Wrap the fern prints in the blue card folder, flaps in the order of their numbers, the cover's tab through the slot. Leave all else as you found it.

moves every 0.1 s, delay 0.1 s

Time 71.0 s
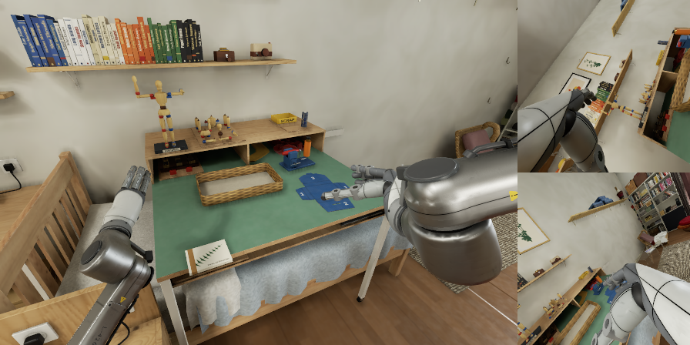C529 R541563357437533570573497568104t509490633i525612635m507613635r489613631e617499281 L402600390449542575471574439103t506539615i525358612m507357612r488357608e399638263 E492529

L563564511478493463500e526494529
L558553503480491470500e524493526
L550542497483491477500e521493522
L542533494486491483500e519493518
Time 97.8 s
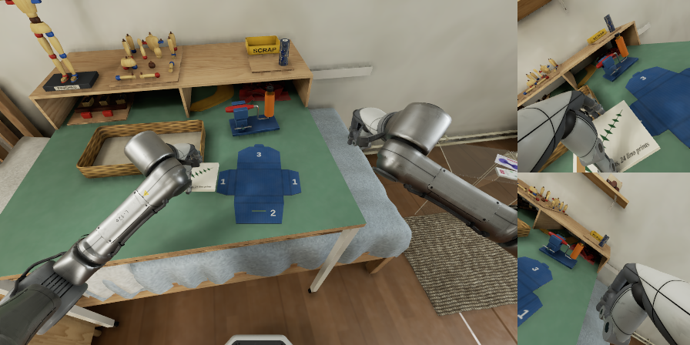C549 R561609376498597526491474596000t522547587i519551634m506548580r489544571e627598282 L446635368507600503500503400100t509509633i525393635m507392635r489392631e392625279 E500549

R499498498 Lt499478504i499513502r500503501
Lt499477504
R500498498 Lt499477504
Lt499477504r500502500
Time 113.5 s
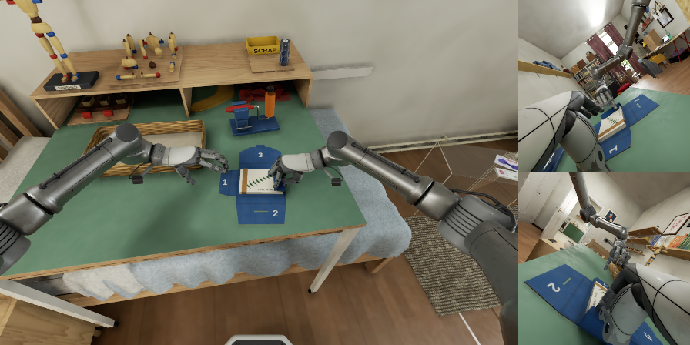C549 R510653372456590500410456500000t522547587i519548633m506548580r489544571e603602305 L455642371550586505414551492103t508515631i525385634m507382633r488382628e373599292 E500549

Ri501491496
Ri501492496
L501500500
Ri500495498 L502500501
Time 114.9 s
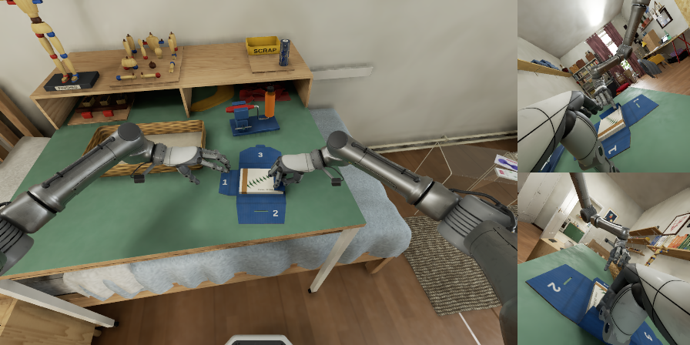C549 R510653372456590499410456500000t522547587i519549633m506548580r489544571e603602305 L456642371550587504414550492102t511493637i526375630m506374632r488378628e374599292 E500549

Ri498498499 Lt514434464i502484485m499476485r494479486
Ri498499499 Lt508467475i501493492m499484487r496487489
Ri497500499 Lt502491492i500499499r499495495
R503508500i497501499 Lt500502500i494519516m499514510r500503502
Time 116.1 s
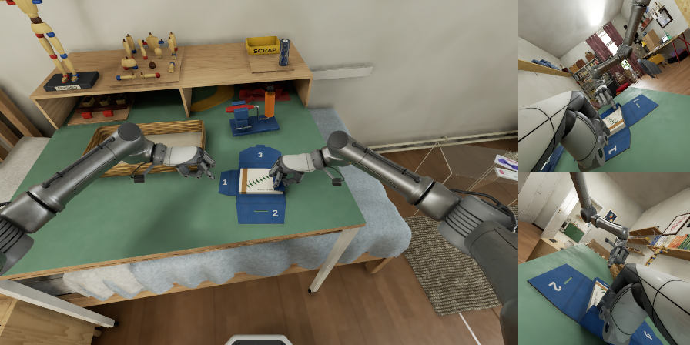C549 R510653372456590499410456500000t522547587i518552635m506548580r489544571e603602305 L456642371550587504414550492000t523450589i518443636m506453585r489457576e374599292 E500549

Ri495504500 L502514499t500501498i500505499
Ri495504500 L502524498t500501499
Ri495504500 L502527499500499500500
Ri495504500 L503525499
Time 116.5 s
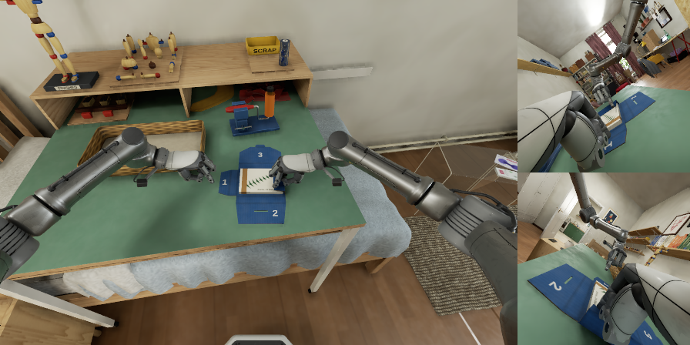C549 R510653372456590499410456500000t522547587i518553635m506548580r489544571e603602305 L456647371550587504414550492000t523452587i518448635m506453580r489457572e376602292 E500549

L503517499
Ri495504500 L504510499e505502502
L506504500e504500504
L508501500e504501504
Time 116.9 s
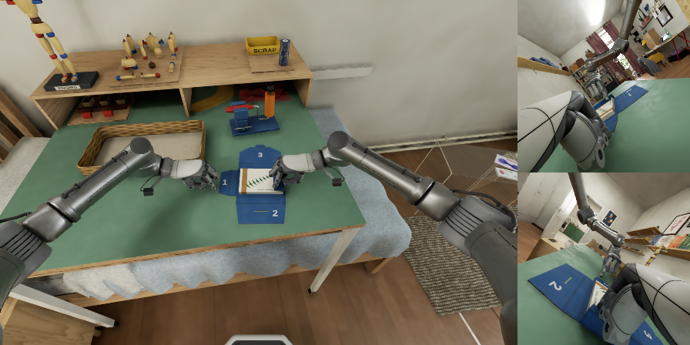C549 R510653372456590500410456500000t522547587i518554635m506548580r489544571e603602305 L457656371550587505414550492000t522452587i519448634m506453580r489457572e379606292 E500549

L508500500i500499501
L507499500500500499500i500498501
Ri495504500 L505499499501500496500i499497501
Ri495504500 L503498499501500493500i499495502
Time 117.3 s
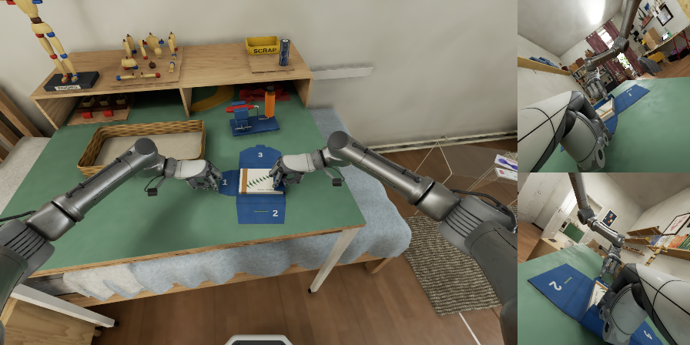C549 R511653372456590500410456500000t522547587i518554635m506548580r489544571e603602305 L460656371550587505414550492000t522452587i519453633m506453580r489457572e380606292 E500549

L502496499500500493500
L501495499500500493500i498490503
L503493499501500494500i498490504
L505492499500500496500i498489504
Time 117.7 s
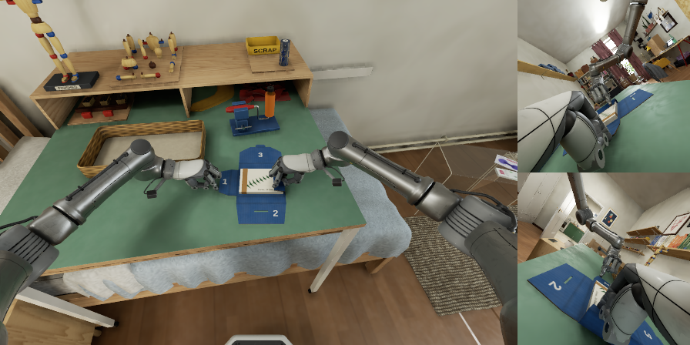C549 R511653372456590500410456500000t522547587i518554635m506548580r489544571e603602305 L460655371558581506419558492000t522453587i520454632m506453580r489457572e381609291 E500549

L507491499i498488504
L508492499500500499500i498487504
L509493499
L507494499i499494502
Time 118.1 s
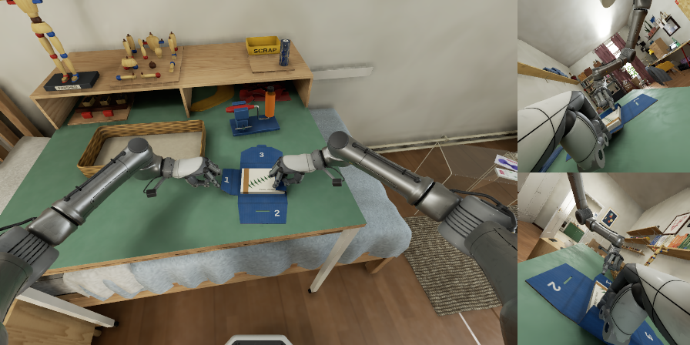C549 R511654372456590500410456500000t522547587i518555635m506548580r489544571e603602305 L462651371561579506421561492000t522453587i519448634m506453580r489457572e381609290 E500549

Li499500500
Li500502499
Ri496502499
hold
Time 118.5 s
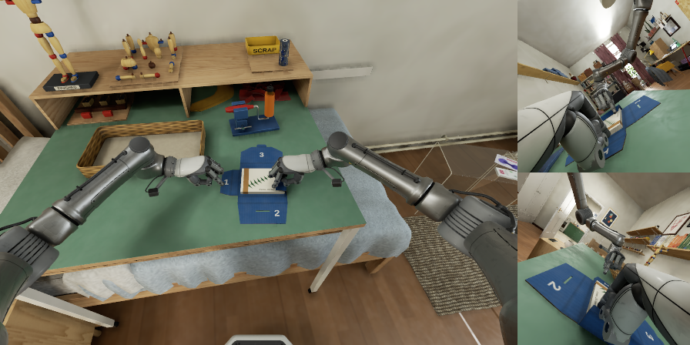C549 R510654372456590500410456500000t522547587i518556636m506548580r489544571e603602304 L463650371561579506421561492000t522452587i518447635m506453580r489457572e381609290 E500549

Ri496502499 Li500501500
Li500502500
Ri496501499 L500499499i500501500
Li500499500
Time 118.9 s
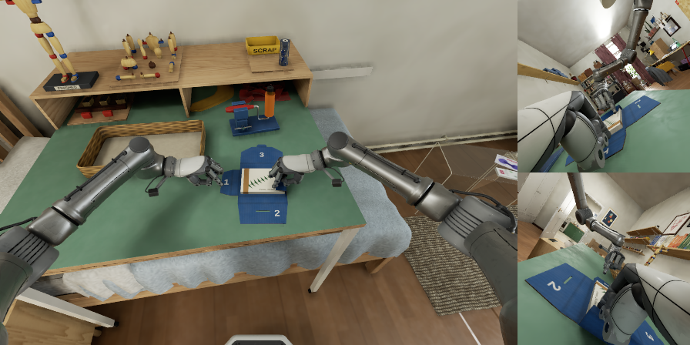C549 R510654372456590500410456500000t522547587i518555635m506548580r489544571e603602304 L463650371561579506421561492000t522452587i519449634m506453580r489457572e381609290 E500549

Li500499500
hold
hold
R501506499i497501499 L497501499500500501500i500498501
R502508499 L493502500500500503500
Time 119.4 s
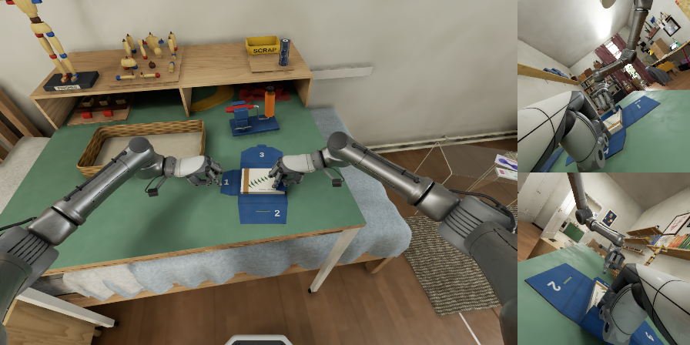C549 R510654372456590500410456500000t522547587i518555635m506548580r489544571e603602304 L463650370561579506421561492000t522453587i519451634m506453580r489457572e381609290 E500549

R502509498 L491503500500500503500
R503511499i497500499 L492504500499500504500
L493507500499500507500e496490506
L495510501499500509500
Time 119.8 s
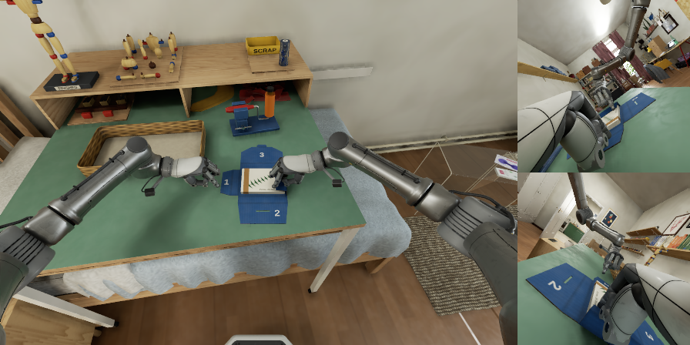C549 R511654372455589500411455500000t522548587i518556636m506548580r489544571e603603305 L460652371557582506419558492000t522452587i519449634m506453580r489457572e379607290 E500549

Ri497498499 L498511501499500507500
L502510500
Ri498497498 L506505500
Ri498496498 L508501500
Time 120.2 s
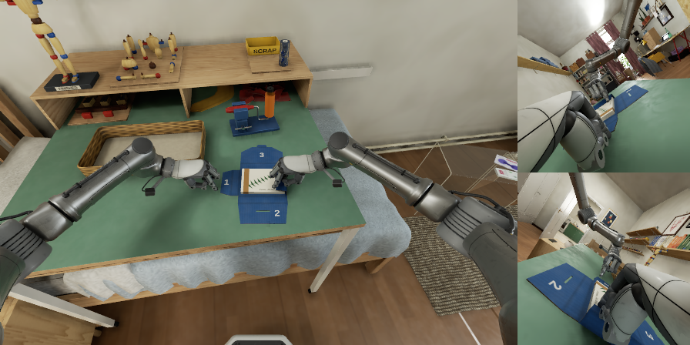C549 R511654372455589500411455500000t523548587i518557636m506548580r489544571e603603305 L458657371550587505414550491000t522452587i519449634m506453580r489457572e379605292 E500549

L509499500i499499500
L509500500
Ri498495498 L506499500501500497500
L503499499501500494500i499497501
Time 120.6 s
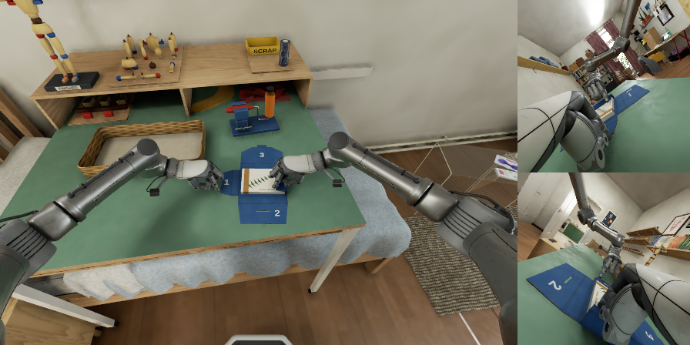C549 R511654372455589500411455500000t523548587i518557636m506548580r489544571e603603305 L462657371549587505414550491000t522453587i519453633m506453580r489457572e380606293 E500549

Ri499495498 L502497499501500493500
L502495500500500493500i499496502
L503494500500500493500i499495502
Ri499495498 L504492499500500495500i498492503
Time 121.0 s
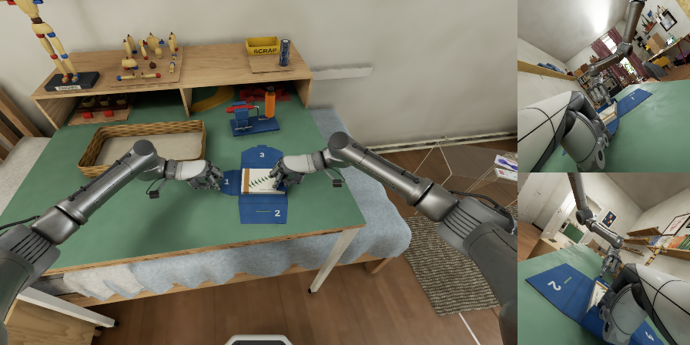C549 R511654372455589500411455500000t523548587i518556636m506548580r489544571e603603305 L462655371557582506419557492000t522453587i520454632m506453580r489457572e382609291 E500549

L505491499500501497500
L506492499i498489504
L508493499i498489504
Ri499495498 L509494499i498488504
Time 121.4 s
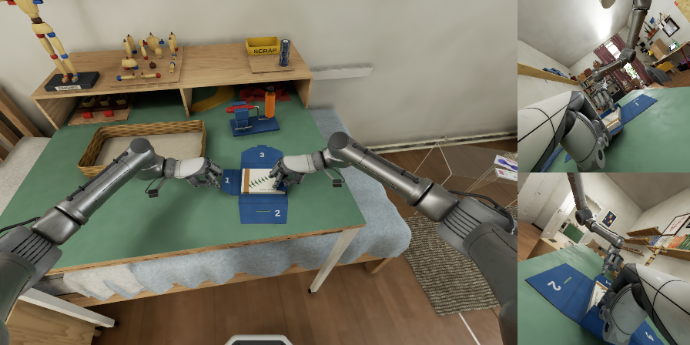C549 R511654372455589500411455500000t523548587i518555635m506548580r489544571e603603305 L463652371561579506421561493000t522453587i520455632m506453580r489457572e382609291 E500549

L508497499i497487504
Li497486504
Li498488503
hold
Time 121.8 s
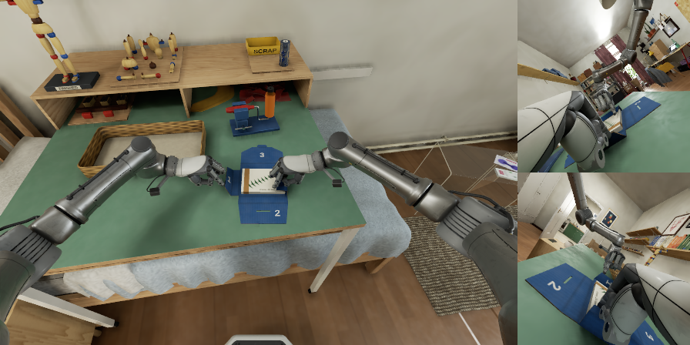C549 R511654372455589500411455500000t523548587i518555635m506548580r489544571e603603305 L465650371561579505421561493000t522453587i518448635m506453580r489457572e382609291 E500549

hold
Li500502500
L499500500i501505499
L491500500500499501500i501506498
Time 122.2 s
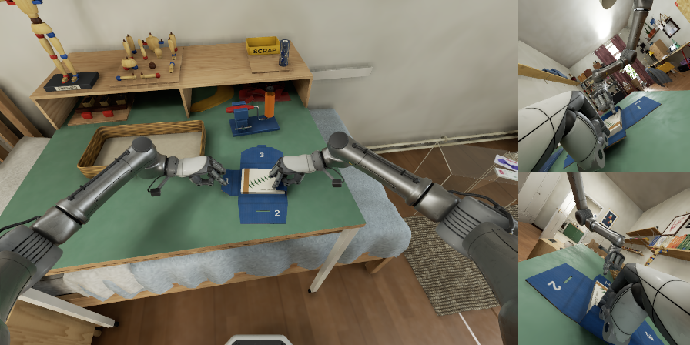C549 R511654372455589500411455500000t523548587i518555635m506548580r489544571e603603305 L465650371561579505422562493000t522452587i518442636m506453580r489457572e382609291 E500549

Ri499494497 L484502500500499502500e492494499
L486509500500500503500
L493514500500500504500
L502511500i500498501
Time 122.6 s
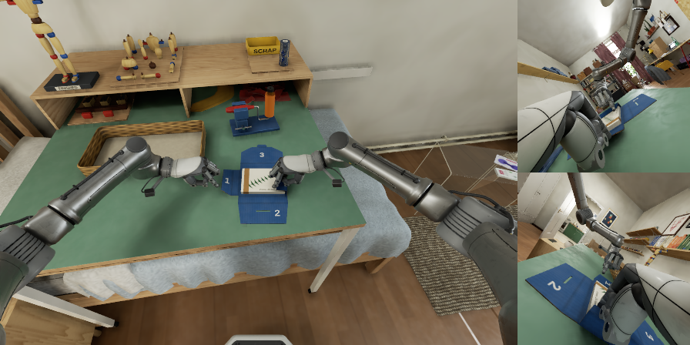C549 R511654372455589500411455500000t523548587i518555635m506548580r489544571e603603305 L460652371559580506420559492000t522453587i519451634m506453580r489457572e380608291 E500549

L507505500
L511499500500500498500
Ri500494497 L513493500500500495500
L516490500500500494500
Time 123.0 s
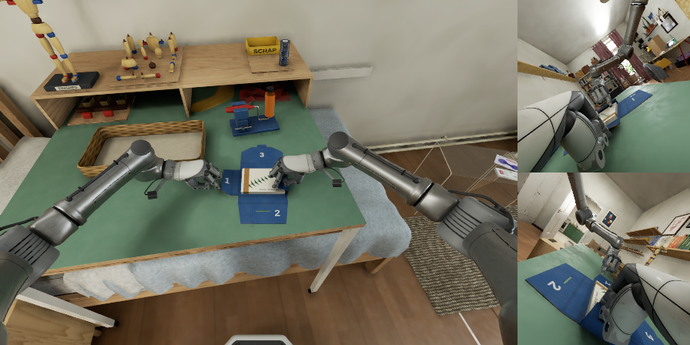C549 R511654372455589500411455500000t523548587i518555635m506548580r489544571e603603305 L462655371559581506420559492000t522453587i519450634m506453580r489457572e382609291 E500549

L518488500501500495500
L519489500i499498501
L520489500
Ri500493497 L521489500499500503500e501493510
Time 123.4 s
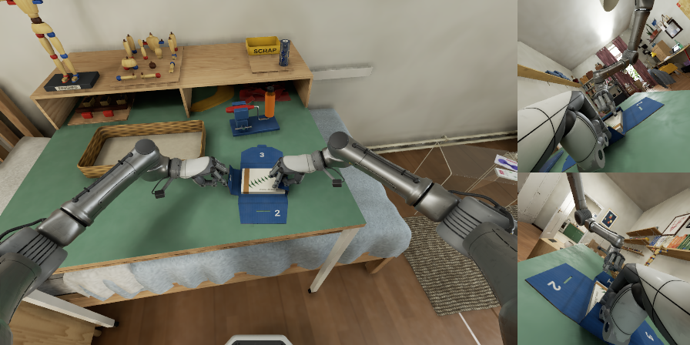C549 R511654372455589500411455500000t523548587i518555635m506548580r489544571e603603305 L469650371564577507424564493000t522453587i519451634m506453580r489457572e384611291 E500549

L524490500499500505500e501489513
L527496500500500506500i499497501
Rt500500501 L529501500500500507500
L525504500499500505500
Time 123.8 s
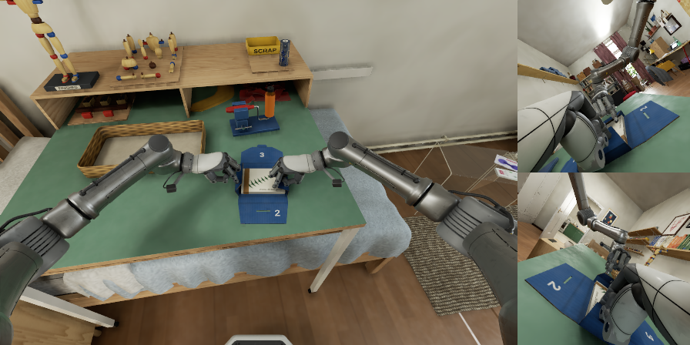C549 R511654372455589500411455500000t523548587i518555635m506548580r489544571e603603305 L479647371559581506420559492000t522452587i519450634m506453580r489457572e385607296 E500549

L519505500500500503500i499498501
L512507500500500503500
L509507500i499498501
Ri500493497 L506509500500500501500
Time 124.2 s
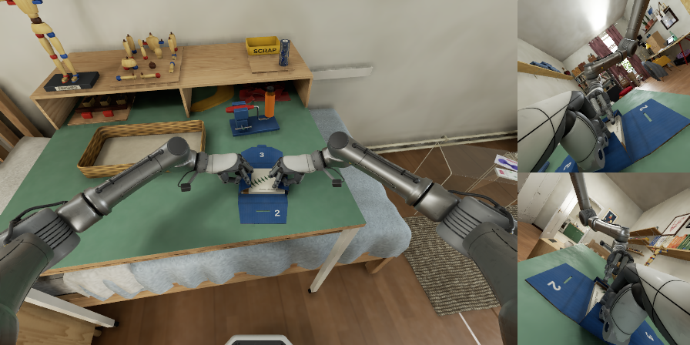C549 R511654372455589500411455500000t523548587i518555635m506548580r489544571e603603305 L487649371554584505416554492000t522452587i518448635m506453580r489457572e389607300 E500549

L504509500
L503507500500499501500
Rt500499500i500493497 L502505500500499502500i499498501
Ri500493497 L497503500500500503500
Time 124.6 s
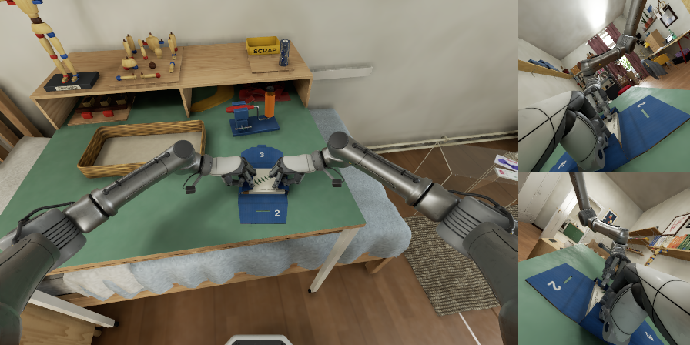C549 R511654372455589500411455500000t523548587i518555635m506548580r489544571e603603305 L489652371553585505416553492000t522452587i518447635m506453580r489457572e391608300 E500549

L492501500500500503500i499500500
L489500500500500502500i500502499
L489501500500500503500i500504499
L495504500499500505500i500503499e497492506
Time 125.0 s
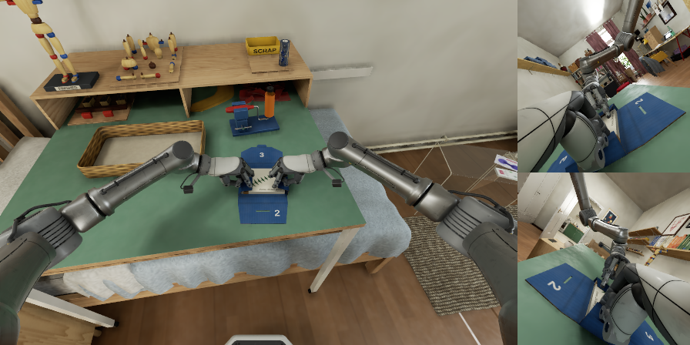C549 R511654372455589500411455500000t523548587i518555635m506548580r489544571e603603305 L486653371550587505414550492000t522452587i518442636m506453580r489457572e389607300 E500549

L501507500499500506500i500504499e501492508
hold
Li501506498
Li501507498
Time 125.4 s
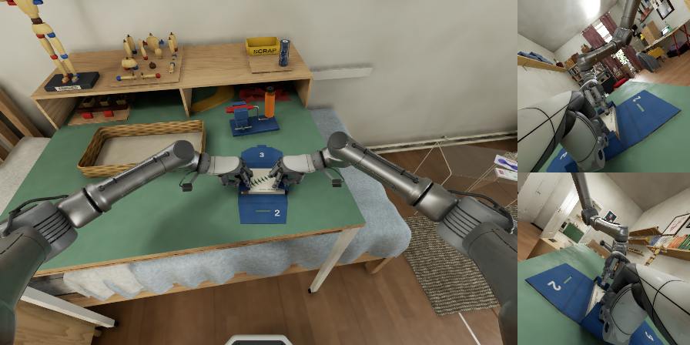C549 R511654373455589500411455500000t522548587i518555635m506548580r489544571e602603305 L485653372545589505411545491000t522452587i517442636m506453580r489457572e388604302 E500549

Li501508498
R502511498 Li501510497
R502509495 L500507497i502510497
R503508490 L500507492i502512496
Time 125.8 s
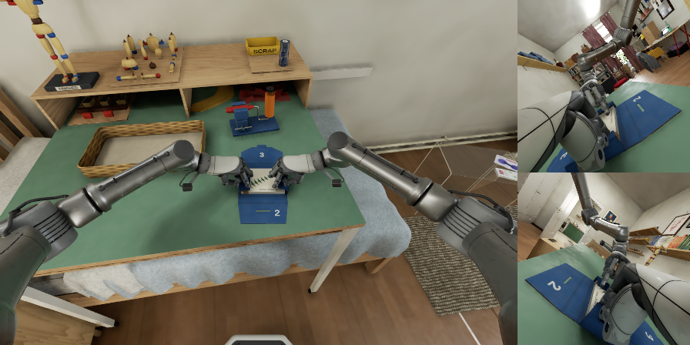C549 R511654372455589500411455500000t522548587i518555635m506548580r489544571e602603305 L485653372545589505411545491000t522452587i518443636m506453580r489457572e388604302 E500549

R502507483i500492497 L500507484i502513496
R501507476 L500507476
R501507472 L499507472i502514495
R502507471i500493497 L499508471
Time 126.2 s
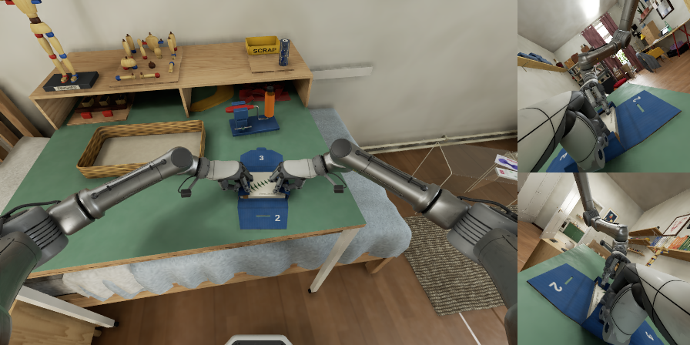C549 R511654365455589500411455500000t522547587i518554635m506548580r489544571e606603301 L485653365544589505411545491000t522452587i518444636m506453580r489457572e384604298 E500549

R502507473t500501500e513501488 L499508472i502513495
R502507476i500494497 L499508475i502513495e491500491
R502507481 L499508480i503514495e494500494
R502507486i500495498 L499508486
